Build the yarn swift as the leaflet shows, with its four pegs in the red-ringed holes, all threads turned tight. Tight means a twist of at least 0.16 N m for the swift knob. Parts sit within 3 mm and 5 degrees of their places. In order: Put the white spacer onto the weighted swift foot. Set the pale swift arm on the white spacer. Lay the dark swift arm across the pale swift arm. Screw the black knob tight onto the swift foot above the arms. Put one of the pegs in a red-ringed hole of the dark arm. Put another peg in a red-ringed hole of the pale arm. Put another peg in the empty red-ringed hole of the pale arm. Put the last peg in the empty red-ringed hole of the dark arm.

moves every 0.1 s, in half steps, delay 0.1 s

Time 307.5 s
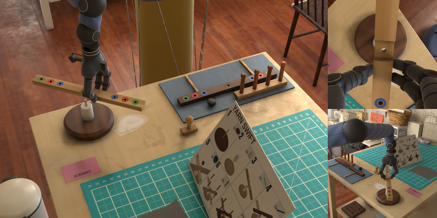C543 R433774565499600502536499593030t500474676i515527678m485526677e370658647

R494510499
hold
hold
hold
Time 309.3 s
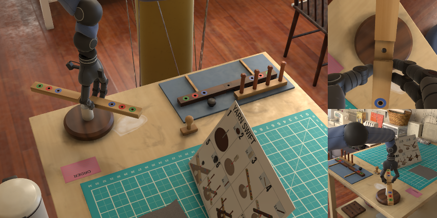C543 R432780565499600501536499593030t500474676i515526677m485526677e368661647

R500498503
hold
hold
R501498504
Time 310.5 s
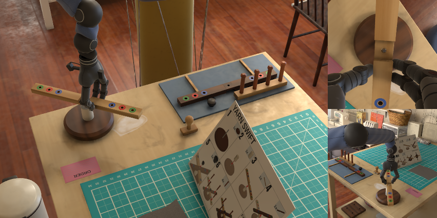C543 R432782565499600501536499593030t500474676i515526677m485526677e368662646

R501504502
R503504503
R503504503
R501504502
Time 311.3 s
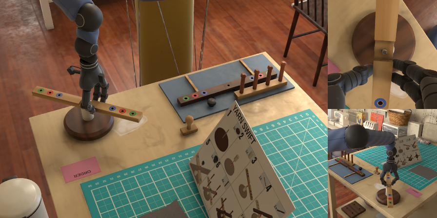C543 R432786565499600501536499593030t500474676i515526677m485526677e368664646

hold
R500498503500502500500t500509497i500492498m500492498
Rt500501500i500499500m500499500
R503498503500502500500t500498500i500502500m500501500
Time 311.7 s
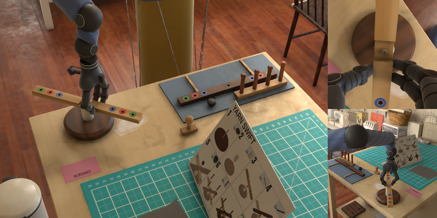C543 R432786565499600501536500593031t500473676i515527677m485526677e368664646

R503498503t500498500i500503500m500503500
Rt500497500i500504500m500504500
Rt500495500i500504500m500505500
Rt500495500i500504500
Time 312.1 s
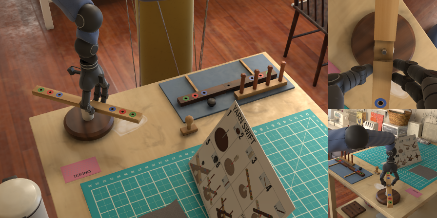C543 R432786565499600501537499593038t500470676i515530678m485530678e368664646

R503494503
R503486503
R503474503
R503462503
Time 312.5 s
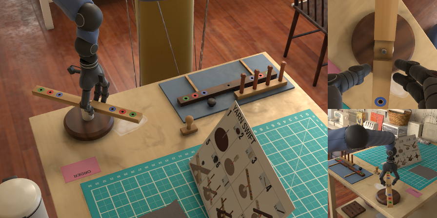C543 R432784565499600501537499593045t500466676i515533678m485533678e368663646

R507456505e505480503
R524462511500502500500e512482498
R546470519500508500500e516492492
R564480525500518500500e523498487
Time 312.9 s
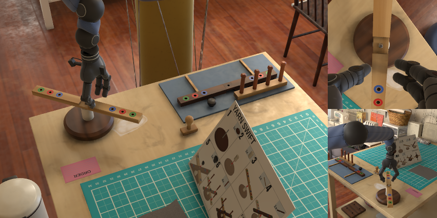C543 R437777567499600501539500592045t500466676i515533678m485533678e370659647

R571486527500528500500e526500484
R568490527500534500500
R559494524500536500500
R557498526502538499500
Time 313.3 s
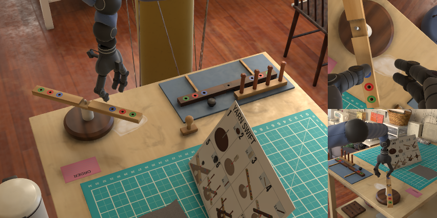C543 R449775572499600500557500582045t500466676i515533678m485533678e373658644

R556500524502538499500
R559500524500536500500
R559500524499536498500e527504483
R559502524499536498500e535484486
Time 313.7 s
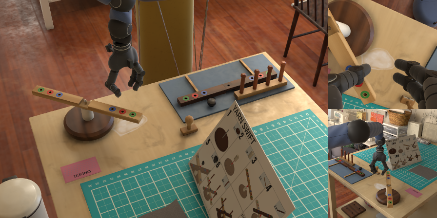C543 R462776577499600500580500560045t500466676i515533678m485533678e380660640

R557500523500538500500e538482487
R559500524502538499500e534498485
R557500523500536497500e527512483
R557502523499536498500e529514482
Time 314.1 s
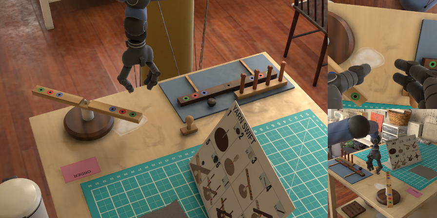C543 R473776581500600501592500539045t500466676i515533678m485533678e386657638

R556502524500536500500
R557504526500536500500
R559502524500538500500
R557502523499538498500e539504484
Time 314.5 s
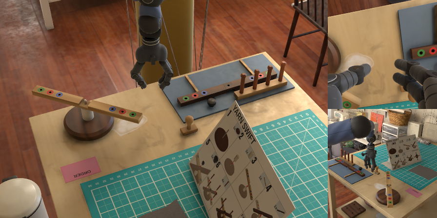C543 R485778585500600500599500512045t500466676i515533678m485533678e392659634

R559502524499538498500e544482490
R559502524500536500500e545486489
R557502523502536499500e540504485
R556502524502538499500
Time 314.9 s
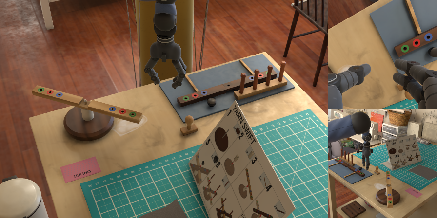C543 R497779590500600500599500484045t500466676i515533678m485533678e402657631

R556502524499536498500
R556504524499536498500
R557504523500536500500
R559502524500536500500e547504488
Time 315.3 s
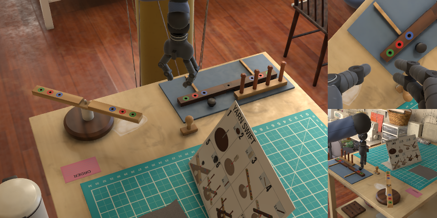C543 R510780595500600500589500454045t500466676i515533678m485533678e412661627

R560504526500536500500e555482494
R559502524500538500500e555486494
R556504524500538500500e546506490
R555506522499538498500e540520488
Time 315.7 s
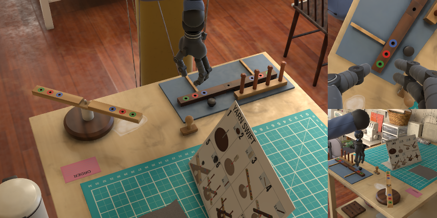C543 R523781600499600500573501431045t500466676i515533678m485533678e424659626

R555508522499536498500e541524487
R557508523500536500500e544526487
R562510525500536500500e550526488
R563516526500530500500e551526489
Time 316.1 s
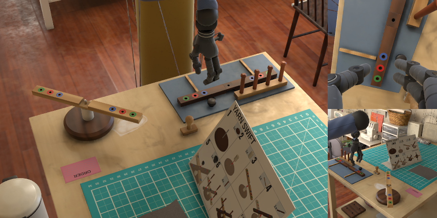C543 R533783603500600500554500416045t500466676i515533678m485533678e432662624

R564520528499524498500e554528490
R555524522499516498500e548526492
R538528515e535530492
R519526510e518526493
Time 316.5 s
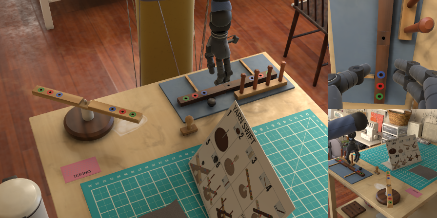C543 R545788608500600500540500408045t500466676i515533678m485533678e443666622

R505518506500500500500
hold
R501500502
hold
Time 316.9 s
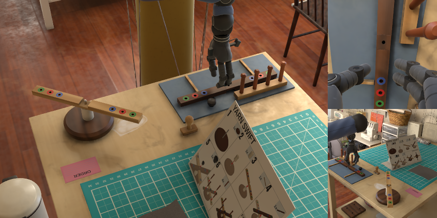C543 R546792609500600500540500408045t500466676i515533678m485533678e445669621

hold
R503508503
R501518504
R498534504
R500546503
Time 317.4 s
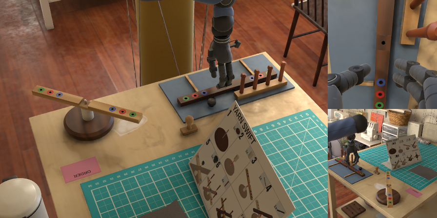C543 R546794609500600500540500408045t500466676i515533678m485533678e446671621

R501548502e502534493
R503542503499500498500t500503500i500497500m500497500e503530495
R501528504t500511500i500489500m500489500e502524496
R501516504i500489500e500516497
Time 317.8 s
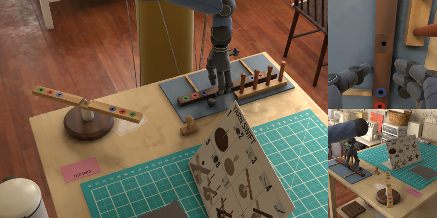C543 R546804609500600500540500408044t500466676i515533678m485533678e446677620

R501506502t500502500i500498500m500499500e502508499
Rt500506498i500496498m500496498
Rt500513495i500490496m500490496
Rt500517493i500486495m500486495
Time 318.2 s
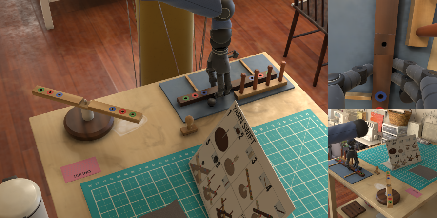C543 R546806609500600500540500408033t500472676i515527678m485527677e447679619

Ri500487496m500487496
Rt500518494i500486496m500485496
hold
R503490503
R503478503i500486496m500486496
R500456503
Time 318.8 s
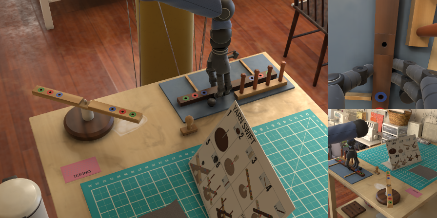C543 R546806609500600500540500408030t500473675i515526677m485526677e446678619

R496436501
R490426498e482456510
R483424496e478454511
R474430490500496500500e469462510
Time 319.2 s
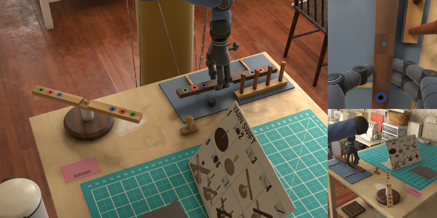C543 R544793608500600499540499408030t500473675i515526677m485526677e442669622

R463436486502492499500e459464510
R452444482503490500500
R444448479500488500500
R433456475500486500500
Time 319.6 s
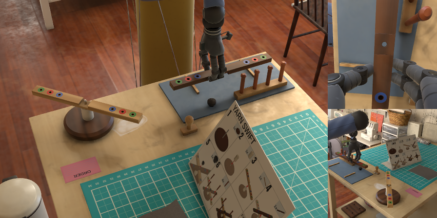C543 R535780605501600500546499411030t500473675i515526677m485526677e431660624

R426464473502486499500e433480516
R417472468502484499500e427482518
R411478464500482500500e427488518
R404482462500482500500e423492519
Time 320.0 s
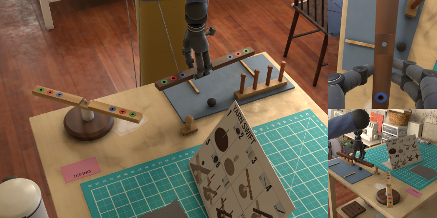C543 R518773598501600500556499417030t500473675i515526677m485526677e415656628

R403490463500482500500e426498520
R403492463500482500500e427500521
R403492463500480500500e431502523
R404492462500480500500e434502523
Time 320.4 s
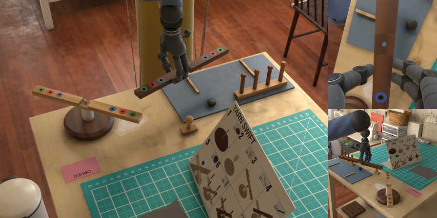C543 R497772589502600500567499425030t500473675i515526678m485526677e399655633

R401494462501482502500e438504522
R403492461500482500500e444502523
R401494462500482500500e445502524
R403492463500482500500e449504523
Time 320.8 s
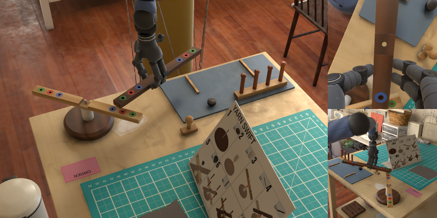C543 R479771581502600501576499434030t500474675i515526678m485526677e389655638

R403494463500482500500e455506521
R403494463500482500500e458504521
R404494462500482500500e464504519
R404494462500482503500e469508515
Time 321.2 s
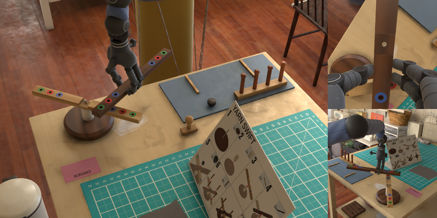C543 R457771573503600502584498446030t500474675i515526678m485526677e377655643

R404496462500482503500e473506514
R403500463500482500500e475506513
R407502465500484500500e479510509
R417506468498488501500e485512504
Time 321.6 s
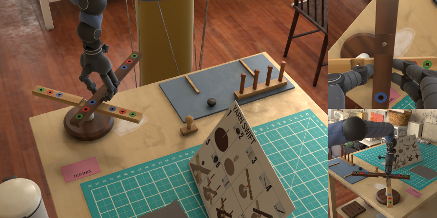C543 R436771564503600502591498458030t500474675i515526678m485526677e370655648

R430512475498492501500e492514499
R448516481
R464520488
R483518496
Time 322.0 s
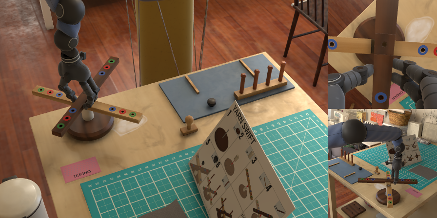C543 R419775557503600502593498464030t500474675i515526678m485526677e366658649

R496512501
R503504503
R503498503
hold
